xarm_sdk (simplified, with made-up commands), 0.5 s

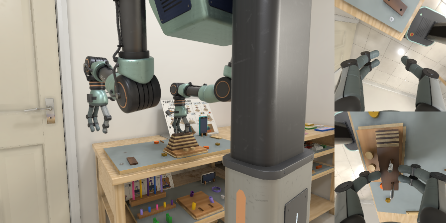R 458 -230 104, -10 1 -99, 98 -14 -10, 33, tips 0 -27 129, 12 23 130, -12 23 130. L 436 199 191, 0 0 -100, -96 -27 0, 48, tips 0 33 146, 12 -32 146, -12 -32 146. Base. Camera -319 422 326, 81 -58 -10, -59 -81 -2
right.set_servo_cartesian([458.3, -229.8, 104.5, -174.0, 0.4, 82.1])
right.set_gripper_position(224)
right.move_thumb(0.0, -26.8, 129.1)
right.move_index(11.5, 23.5, 130.4)
right.move_middle(-11.5, 23.4, 130.5)
left.set_servo_cartesian([436.1, 199.2, 190.6, 179.8, 0.2, -74.5])
left.set_gripper_position(323)
left.move_thumb(0.0, 33.2, 145.7)
left.move_index(11.5, -31.9, 146.3)
left.move_middle(-11.5, -31.8, 146.3)
base.move(0.0, 0.0, 0.0)

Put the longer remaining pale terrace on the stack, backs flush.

right.set_servo_cartesian([456.8, -229.9, 101.6, -173.6, 0.4, 82.1])
right.set_gripper_position(286)
right.move_thumb(0.0, -30.2, 129.5)
right.move_index(11.5, 29.3, 130.4)
right.move_middle(-11.5, 29.2, 130.4)
left.set_servo_cartesian([436.1, 199.1, 190.8, 179.8, 0.2, -74.5])
left.set_gripper_position(329)
left.move_thumb(0.0, 33.3, 144.8)
left.move_index(11.5, -32.2, 146.3)
left.move_middle(-11.5, -32.1, 146.4)
base.move(-0.1, 0.0, 0.0)
